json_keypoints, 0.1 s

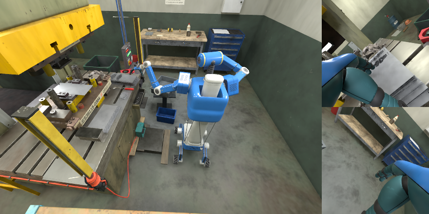R 562 -143 515, 0 0 -100, 100 0 0, 96, tips 15 -12 123, 21 106 124, 4 106 125. L 352 784 475, 2 29 -96, -9 -95 -29, 96, tips 47 28 113, 22 -109 123, 4 -106 125. Base. Camera -1070 326 1336, 71 7 -70, 11 -99 0
{"right": {"points": [562.3, -142.3, 634.9, 504.0, -142.6, 515.1, 620.0, -142.6, 514.8], "thumb": [15.0, -12.0, 123.1], "index": [21.2, 105.6, 124.3], "middle": [4.0, 106.3, 125.3]}, "left": {"points": [349.2, 749.4, 589.5, 346.8, 729.0, 457.8, 357.0, 839.5, 491.6], "thumb": [47.2, 28.2, 112.6], "index": [21.5, -109.1, 122.9], "middle": [4.1, -106.3, 125.3]}, "base": [0.0, 0.0, 0.000]}

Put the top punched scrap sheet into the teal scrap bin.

{"right": {"points": [562.3, -142.5, 634.9, 504.1, -142.6, 515.0, 620.1, -142.7, 514.8]}, "left": {"points": [348.9, 749.5, 589.4, 346.7, 729.4, 457.7, 357.0, 839.6, 491.5], "thumb": [60.1, 31.6, 105.4], "index": [21.1, -105.4, 124.1], "middle": [4.0, -106.7, 125.3]}, "base": [0.1, 0.1, 0.000]}
